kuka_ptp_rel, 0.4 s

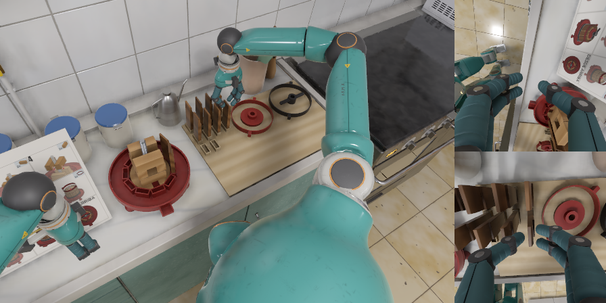R joints 102 85 -98 91 -75 77 -48, 477 -421 144, -1 -3 -100, -32 -95 3, 16, tips 0 -17 145, 12 16 146, -12 16 146. L joints 106 72 -78 118 -72 82 57, 400 166 222, 2 -9 -100, 98 -19 4, 22, tips 0 20 145, 12 -19 147, -12 -19 146. Torso joints 474. Base. Camera 26 197 924, 33 -48 -81, -77 -64 6

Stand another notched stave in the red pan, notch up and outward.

R: PTP_REL {A1 -0.91, A2 -0.25, A3 -0.15, A4 0.11, A5 -0.40, A6 -1.13, A7 0.24}
R: GRIP(14.2)
R: SET_thumb({thumb_x 0.0, thumb_y 2.0, thumb_z 0.0})
R: SET_index({index_x 0.0, index_y -2.1, index_z 0.0})
R: SET_middle({middle_x 0.0, middle_y -2.5, middle_z 0.0})
L: GRIP(22.4)
